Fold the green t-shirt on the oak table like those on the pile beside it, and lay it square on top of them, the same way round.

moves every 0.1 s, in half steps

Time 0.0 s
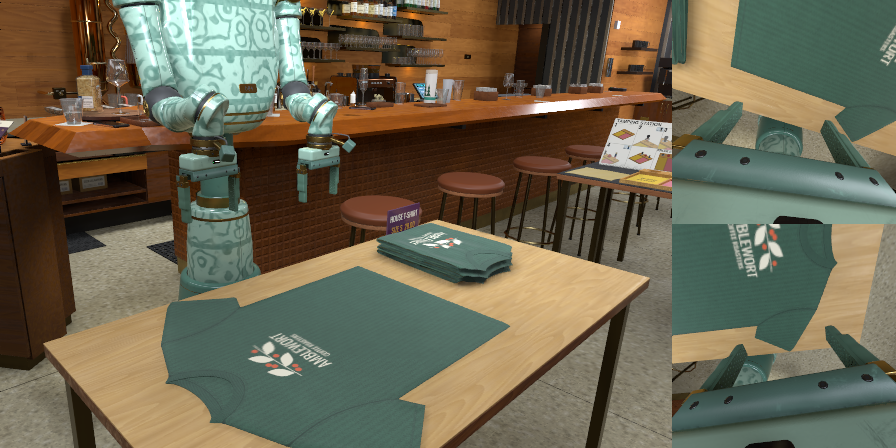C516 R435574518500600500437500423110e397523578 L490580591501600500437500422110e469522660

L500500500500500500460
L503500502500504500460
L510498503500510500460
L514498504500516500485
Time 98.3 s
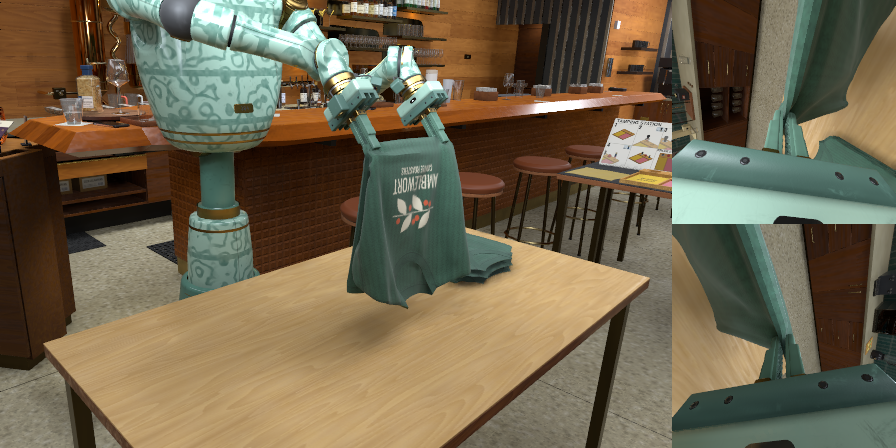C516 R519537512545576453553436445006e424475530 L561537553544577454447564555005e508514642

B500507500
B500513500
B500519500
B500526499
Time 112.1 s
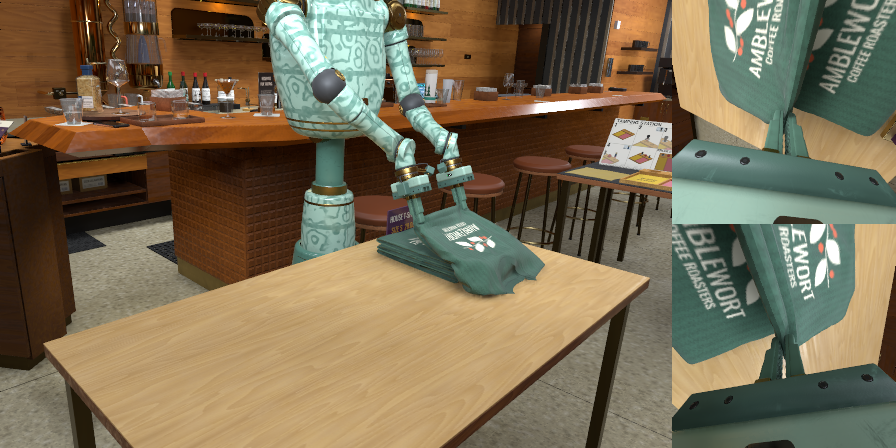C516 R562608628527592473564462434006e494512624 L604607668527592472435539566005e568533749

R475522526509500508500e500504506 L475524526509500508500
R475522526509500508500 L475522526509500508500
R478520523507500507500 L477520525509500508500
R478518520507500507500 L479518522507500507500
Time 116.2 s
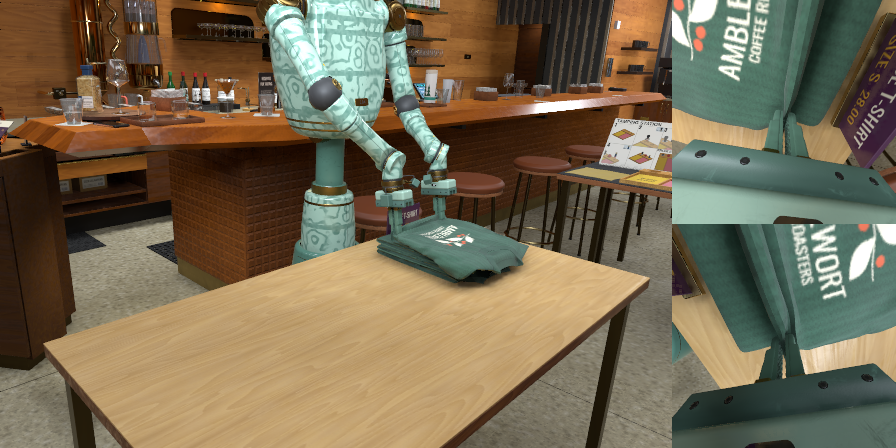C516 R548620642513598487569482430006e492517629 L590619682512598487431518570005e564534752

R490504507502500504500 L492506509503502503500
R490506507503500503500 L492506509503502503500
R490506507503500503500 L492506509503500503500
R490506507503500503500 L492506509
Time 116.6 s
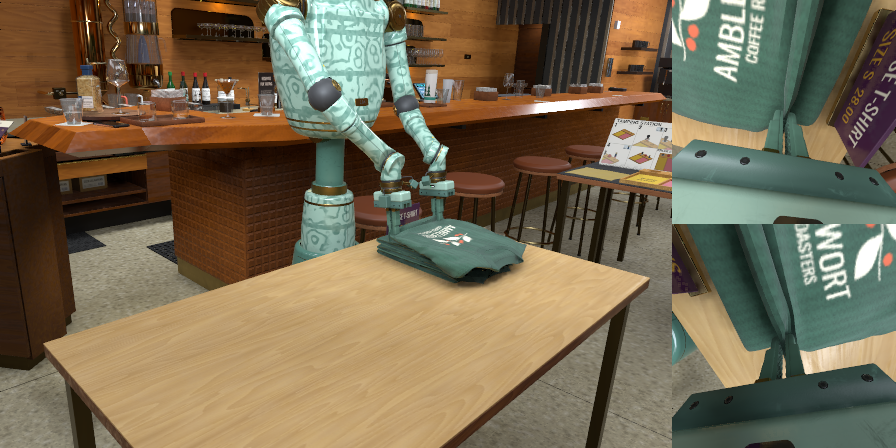C516 R547621644511599489569484429006e491517629 L589621684510599489431515571005e564535752

R492506509503500503500 L492504509503500503500
R492506509503500503500 L490506510503500503500
R492506509503500503500 L490506510503500503500
R489506509504500504500 L490506510503500503500
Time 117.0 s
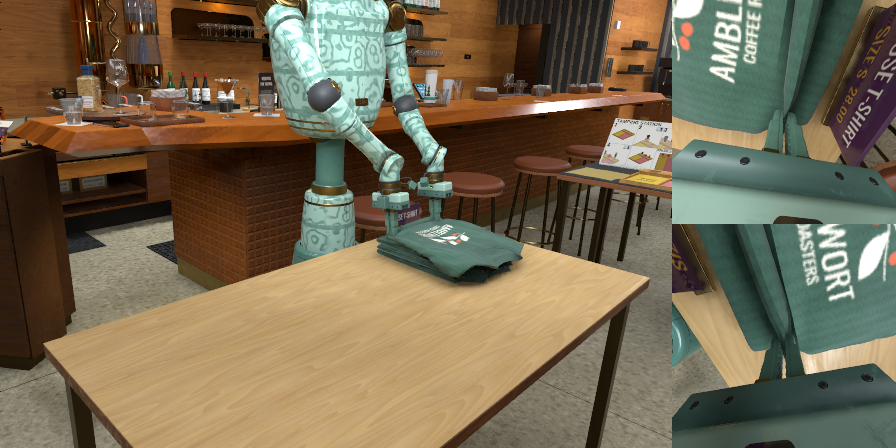C516 R545623645509599490569486429006e491518630 L587622686509599490431513571005e563535753

R489506509 L492506509503500503500
R503498497500500500500 L501498499500500500500
R504496496
hold
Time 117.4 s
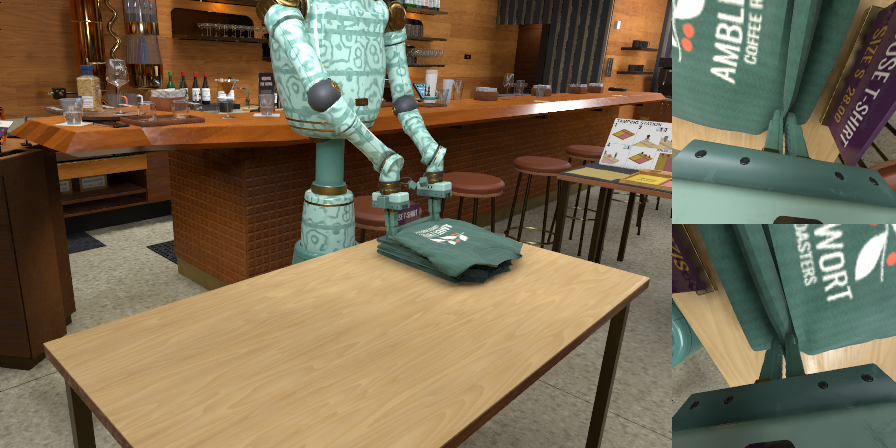C516 R545622645509599491569487429006e491518630 L587622686509599491431513571005e563535753

hold
hold
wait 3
R496500502500500503526 L497500503501500501527
R493500504 L494500506
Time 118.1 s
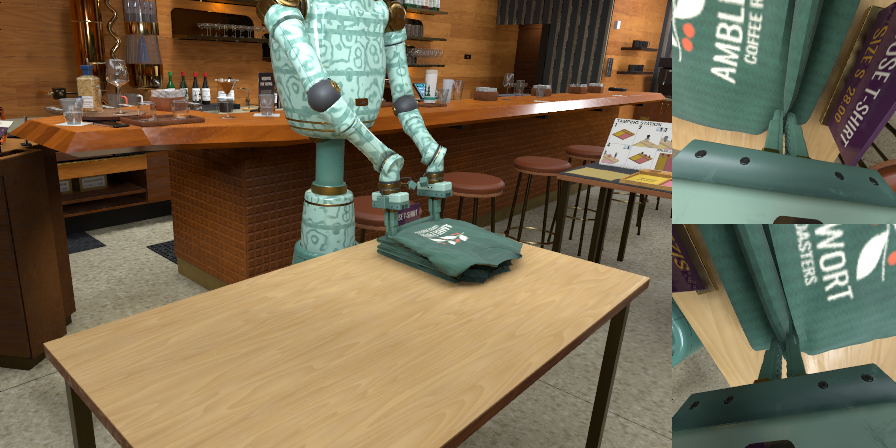C516 R545622645508599491570488429021e491518630 L587622686509599491431512571016e563535753

R492500506500502500500 L494500506
R493500507 L494500506
R493498507 L494498506
R495498509 L494498506
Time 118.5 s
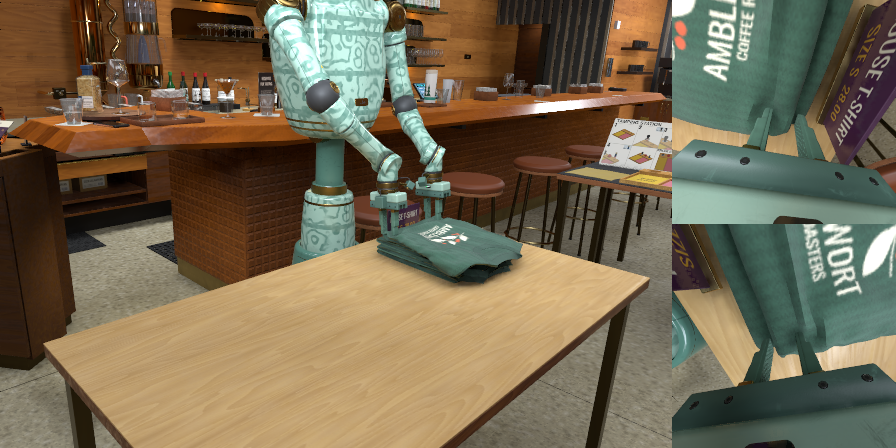C516 R543622647508599491569488429032e490518630 L585622687508599491431512571032e562535754

R497498506501500501500 L494498506
R499496504 L496498504
R500492503503500500500 L496494502501500501500
R500488503504500501500 L497488500502500504500
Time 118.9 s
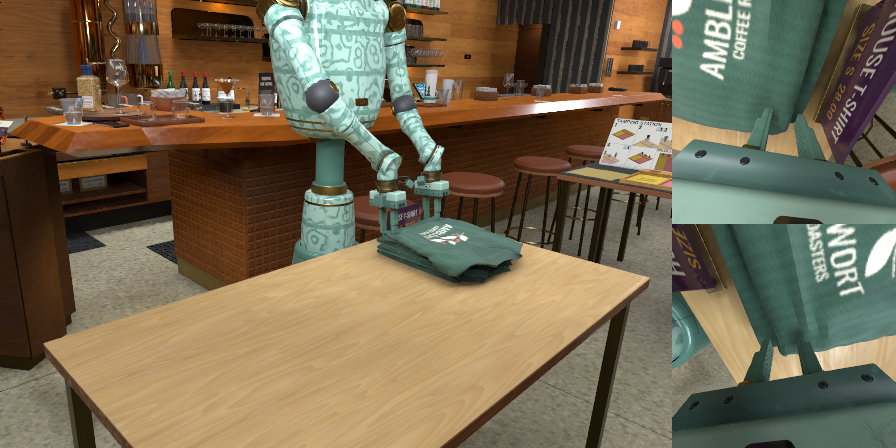C516 R543622648508599492569489428032e490518629 L585621688508599492431512571032e562535755

R500480503504500501500 L496480499502500504500
R502476504504500501500 L496474499502500504500
R502474504506500500500 L497472497500500506500
R502472504506500500500 L496472496500500506500
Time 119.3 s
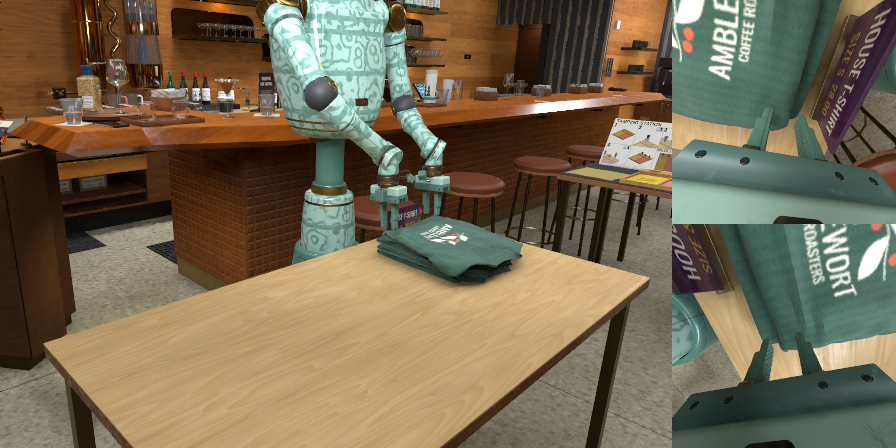C516 R543617648507600495569492428032e489516625 L584616688504600492431509572032e562535756

R503474506506500500500 L494476494500500506500
R506478508506500500500 L493478493500500506500
R509482508506500500500 L491480492499500507500
R512482508506500500500 L488482489499502507500
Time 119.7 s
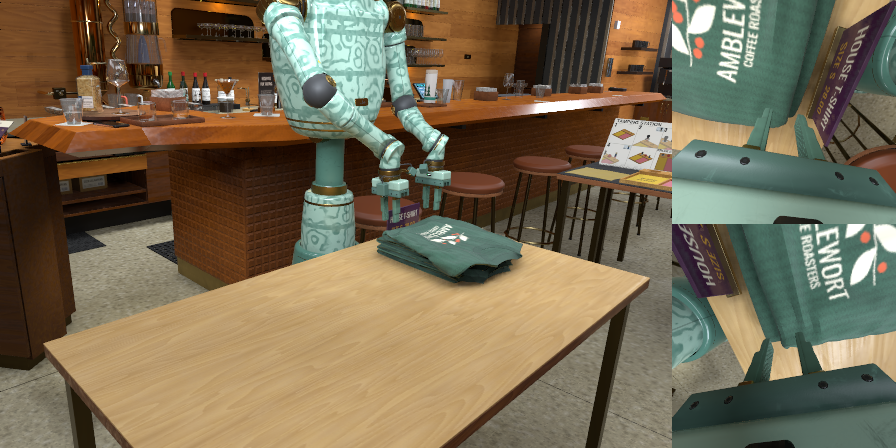C516 R544612650507600499569494428032e488514622 L582612686500600492430506572032e563535757

R514482511507500498500 L488482486499502507500
R516484512507500498500 L487482482499500507500
R516486512507500498500 L485484481500500506500
R519484512507500498500 L484486479500500506500
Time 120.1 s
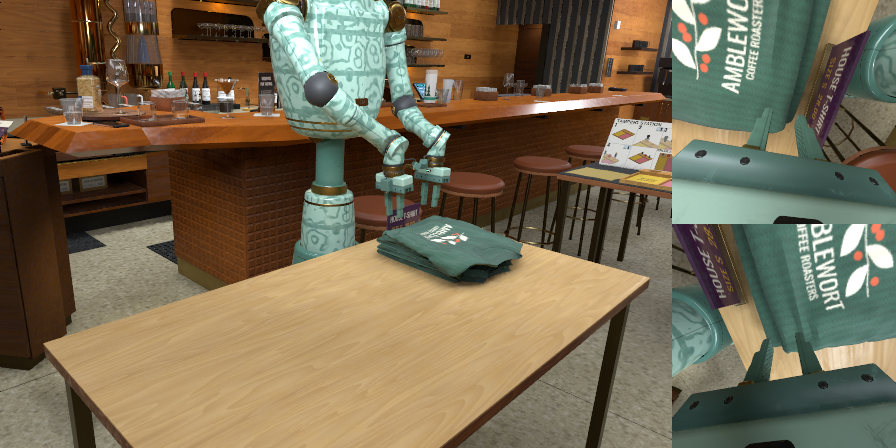C516 R548609652508600504569497428032e489513622 L580608683495600492431503572032e562535754

R519486512506500500500 L485486481500500506500
R519488512506500500500 L485488481499500507500
R519488512504500498500 L487488479
R519490512504500498500 L487490482499500504500
